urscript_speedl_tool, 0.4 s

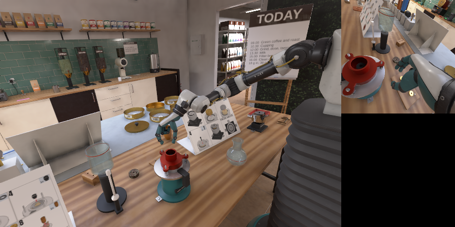R -44 402 650, -2 95 -32, -100 -1 3, 38, tips 15 21 125, 24 74 126, 6 74 125, -10 40 66, -22 39 59. Base. Camera 1380, -3 37 93, 100 7 0

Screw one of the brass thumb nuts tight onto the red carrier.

speedl(in_tool([-0.138, 0.018, 0.089, 0.10, -0.48, -0.39]), a=5)
rq_move(181)
set_thumb([0.000, 0.029, -0.004])
set_index([0.000, -0.019, -0.002])
set_middle([0.000, -0.014, -0.004])
set_ring([-0.002, 0.000, -0.002])
set_little([0.000, 0.000, 0.000])
set_base([0.000, 0.000, 0.000])
